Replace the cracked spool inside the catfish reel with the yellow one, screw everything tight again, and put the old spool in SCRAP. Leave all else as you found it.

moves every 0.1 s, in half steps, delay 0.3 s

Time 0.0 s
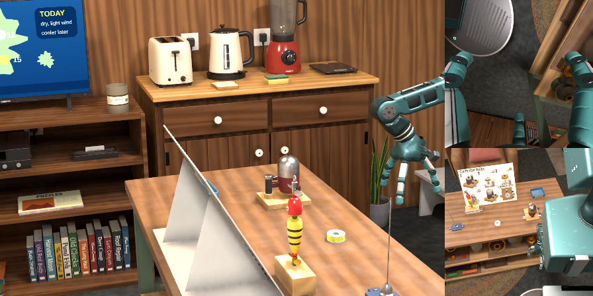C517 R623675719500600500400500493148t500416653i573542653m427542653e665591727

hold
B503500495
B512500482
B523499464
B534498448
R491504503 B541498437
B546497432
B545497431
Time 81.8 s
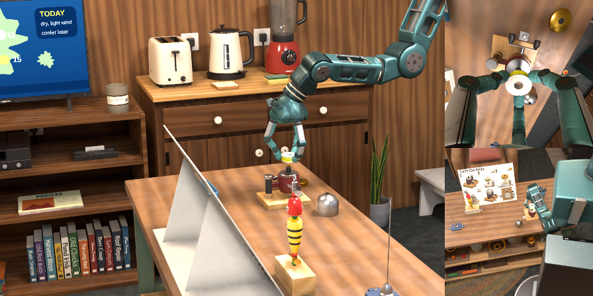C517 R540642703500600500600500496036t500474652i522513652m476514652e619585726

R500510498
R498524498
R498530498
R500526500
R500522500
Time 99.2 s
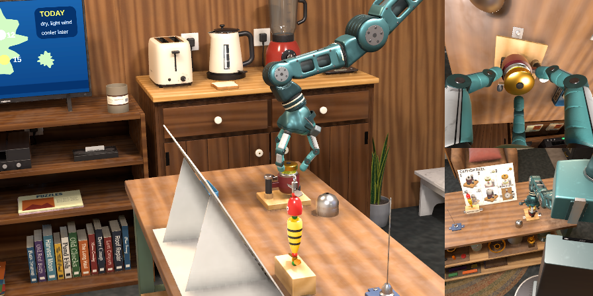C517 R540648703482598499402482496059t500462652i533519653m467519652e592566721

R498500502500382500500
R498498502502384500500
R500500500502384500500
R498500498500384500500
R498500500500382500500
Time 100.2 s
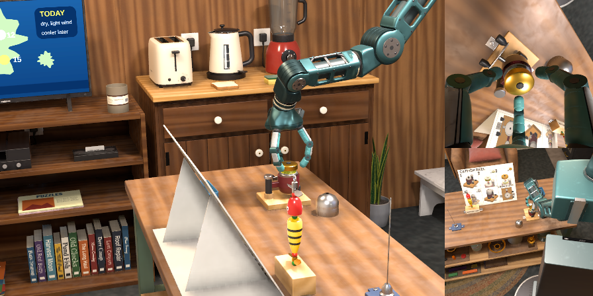C517 R539648703510598485552482417059t500462652i533519653m467519652e603575720

R500502500500406502500
R498500500500432502500
R500500502500464500500
hold
hold
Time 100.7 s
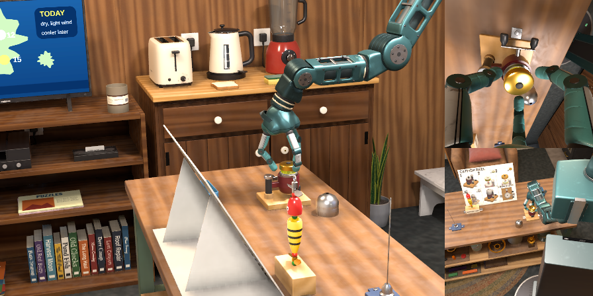C517 R539648702517598500598483497059t500462652i533519653m467519652e608579724

R500500500498500500500
hold
R500500500500500500500
Rt500502500i497498500m502499500
Rt500504500i495497500m504498500
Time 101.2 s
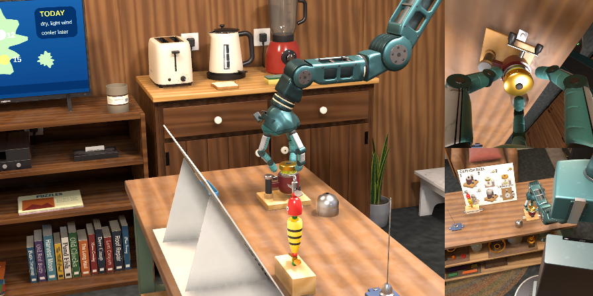C517 R539648703517598502598483513059t500462652i533519653m467519652e609580725

R502500500t500504500
Rt500504500i495497500m504498500
Rt500504500i495497500m504498500
Rt500504500i495497500m504498500
Rt500499500i498499500m504498500
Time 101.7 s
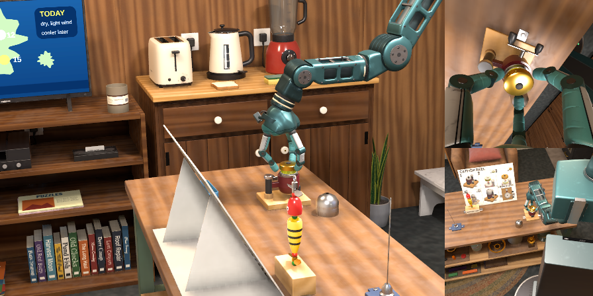C517 R540648703517598502598483513051t500466652i529517653m470517652e609580725

Rt500502499i496498498m503498499
Rt500507498i491495496m508495497
Rt500512497i486492494m513492495
R498500500500506500500t500511497i486491494m513492495
R500500500500528500500
R500500502500556500500
R500500502500586500500
R502500502500606498500
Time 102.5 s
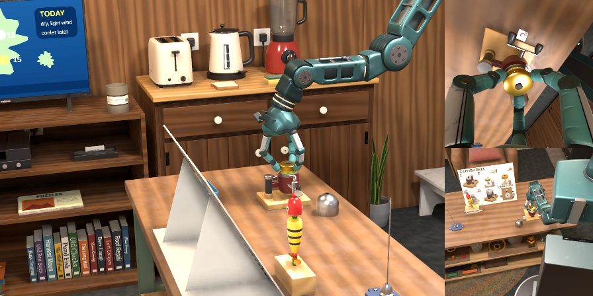C517 R540648703517598502598483511043t500469652i525514652m474515652e609580725

R502500502500616498500
R502500502502618500500
R502500502502618500500
R502500502500618500500
R502500502500618498500
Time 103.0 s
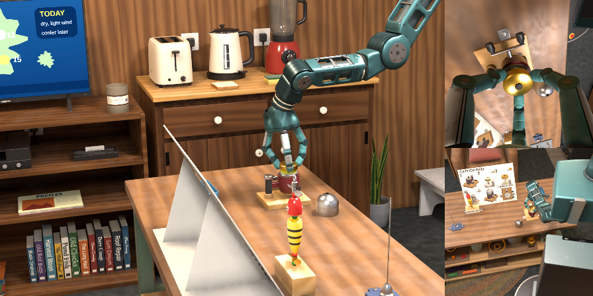C517 R540648703514598489579482441043t500469652i525514652m474515652e606578722

R502500500500618498500
R502500500500618498500
R502500500500618500500
R502500500500618500500
R502500500500616500500
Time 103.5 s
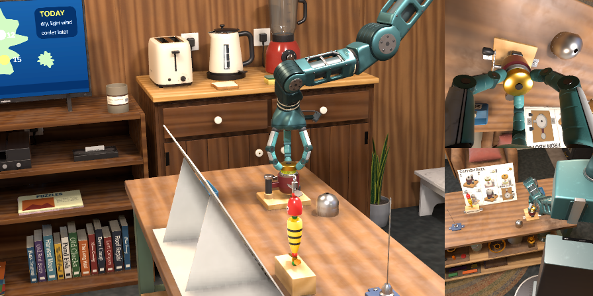C517 R540648703499598482498482402043t500469652i525514652m474515652e598571718

R502500500498616500500
R500500500498618500500
R500500500498618500500
R500500500498618500500
R500500500498620500500
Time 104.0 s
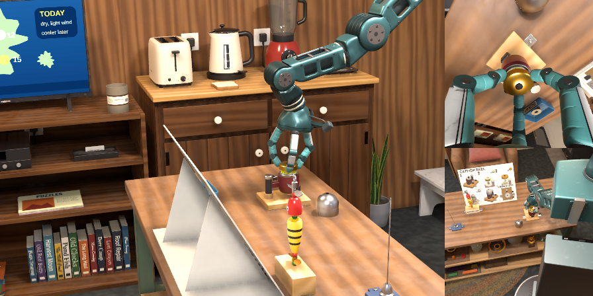C517 R540648702483598494409482462043t500469652i525514652m474515652e592565719

R500500500498620502500
R500500500498618502500
R500500500500618502500
R498500500500620502500
R498500500500620502500
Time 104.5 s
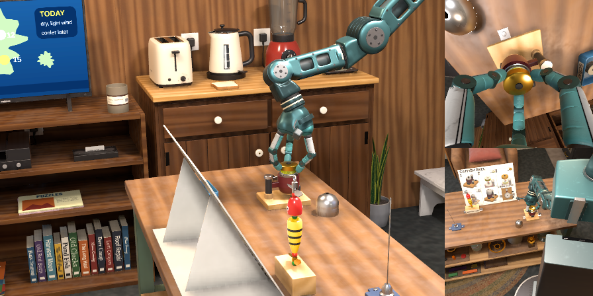C517 R540648702487598511422483560043t500469652i525514652m474515652e594569723

R498500502500618504500
R498502502500618504500
R498500502500618504500
R498500502500614502500
R498500502502594502500
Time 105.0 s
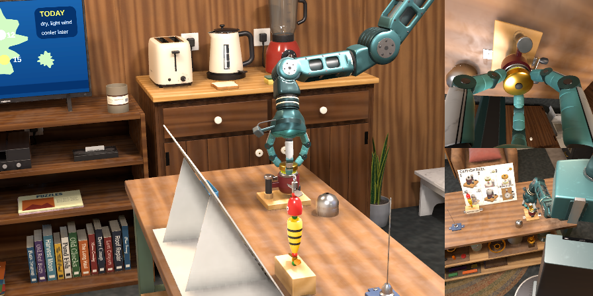C517 R540648703504598518513482597043t500469652i525514652m474515652e603576726

R498500500502568504500
R500500500502538504500
hold
hold
hold
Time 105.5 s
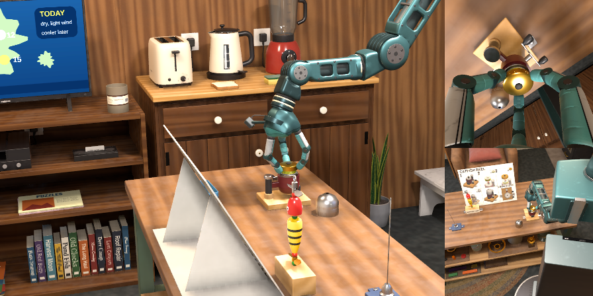C517 R540648703516598510581482556043t500469652i525514652m474515652e608579726

Rt500505499i493496498m507496498
R500500500500498500500t500499500i499500500m501500500
Ri501500500m499500500
Rt500498500i501501500m499501500
R500502500500496500500t500498500i502501500m498501500
R500500500500488500500t500497500m498501500
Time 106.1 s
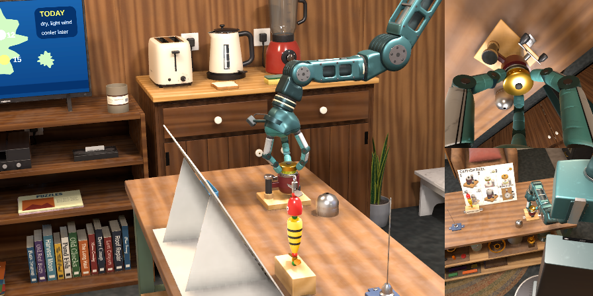C517 R540648703515599508587483547044t500468652i526515653m474515653e609580726

R500500500500468500500t500495500i506504500m495503500
R500498498500442500500t500497500
R500500498500414500500t500498500
R502500498500394500500
R502500500500386500500
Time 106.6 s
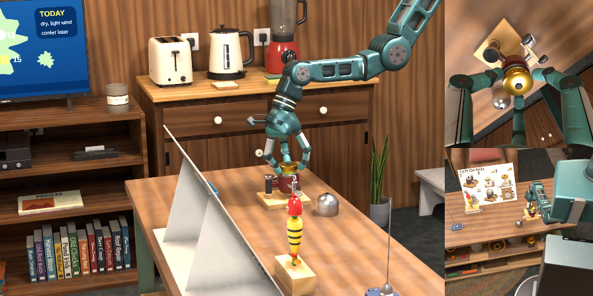C517 R540648703514598510581483556052t500464652i529517653m470517653e608580726

R500498500500384500500
R500500500500382498500
R502500500500382498500
R502500500498384498500
R502500502498384500500
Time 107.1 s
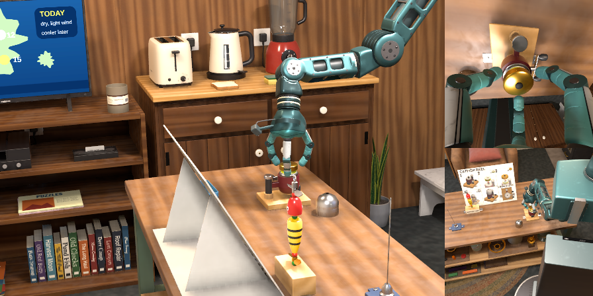C517 R540648703502598518517482597059t500462652i533519653m467519653e603576726

R500498502500384500500
R502498502500384500500
R500498500500384498500
R500500502502382498500
R500500502502382500500
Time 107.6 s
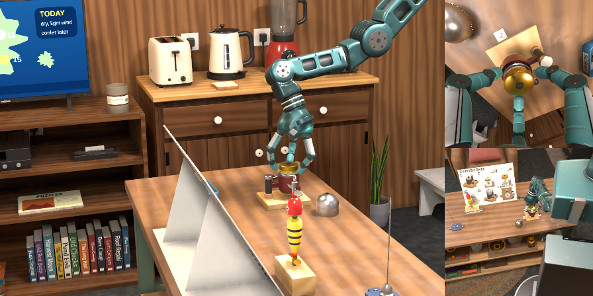C517 R540649703485598510418482555059t500462652i533519653m467519653e595569724

R500500502500384500500
R500498500500384500500
R498498500500382500500
R500500500502384500500
R498500500502384500500
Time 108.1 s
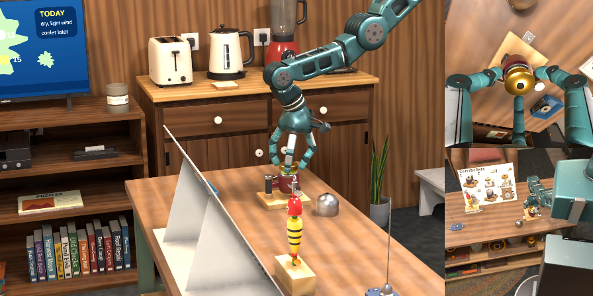C517 R540649703484598492412482457060t500462652i533519653m467519653e592565719

R498500500500384500500
R498500500500382500500
R500502500500384500500
R500502500500384500500
R498500500500384502500
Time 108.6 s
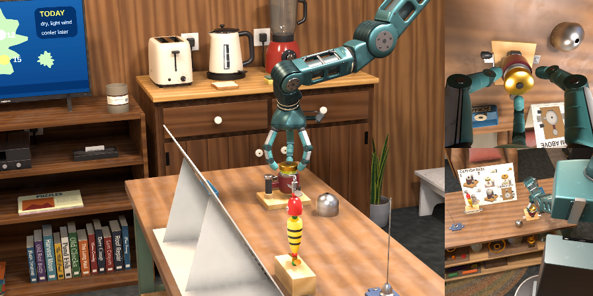C517 R539648703499598482493482402060t500462652i533519653m467519653e598570718

R498500498500382502500
R500500498500382500500
R500500500500388500500
R500500500500408502500
R498500500498434502500
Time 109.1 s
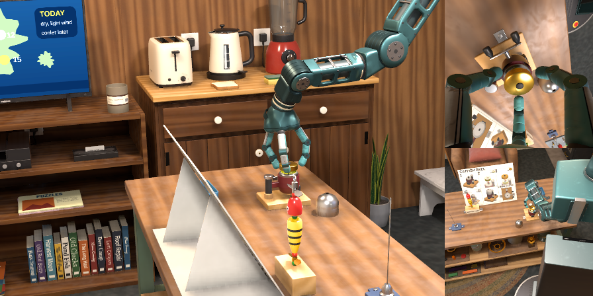C517 R540648702515598490582482445060t500462652i533519653m467519653e606577722

R500500500498464500500
hold
R502500500500498500500
hold
Rt500503500i497498500m503498500
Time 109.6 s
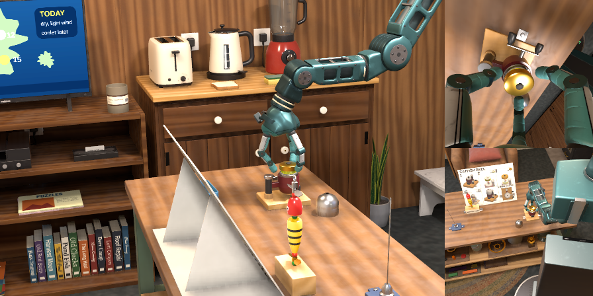C517 R539648703517598502598483512060t500462652i533519653m467519653e609579724

Rt500505500i495497500m505497500
Rt500505500
Rt500505500i495497500m505497500
Rt500505500i495497500m505497500
Rt500500499i495497500m502499500
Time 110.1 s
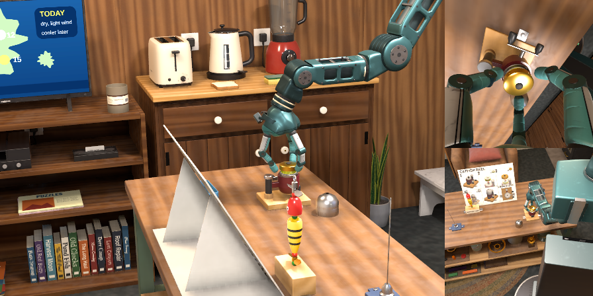C517 R540648703517599502598483513054t500465652i531518653m469518653e609580725

Rt500503499i496497498m505497498
Rt500510497i488493495m513493495
Rt500517495i481489491m520488491
Rt500518494i479488490m521487490
R500500502500506500500
R500500502500528500500t500516494
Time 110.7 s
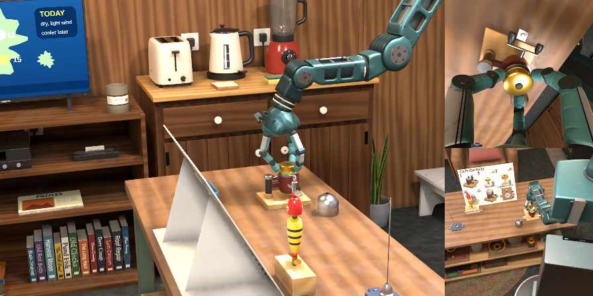C517 R540648703517598502598483513045t500468652i526515653m473515653e609580725

R502500502500556500500
R502500502500588498500
R502500504500610498500
R502500504502620498500
R504500502502622500500
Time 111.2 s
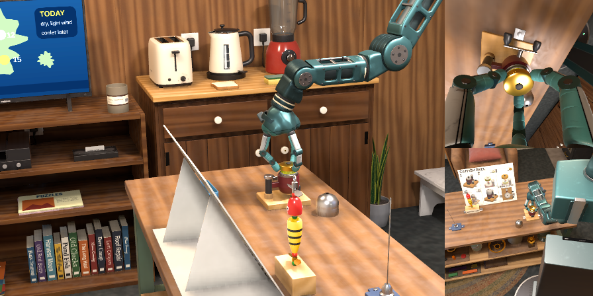C517 R540648703517599500599483500043t500469652i525515652m474515652e609580724

R504500502500624500500
R504500502500624500500
R502500502500622498500
R502500500500622498500
R502500500500624498500
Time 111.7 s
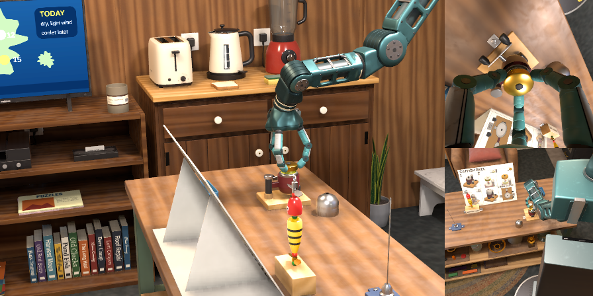C517 R540648703509599485554483417043t500470652i525514652m474515652e604575720

R502500500500624500500
R502500500500622500500
R502498500498622500500
R502500500498624500500
R500500500498624500500
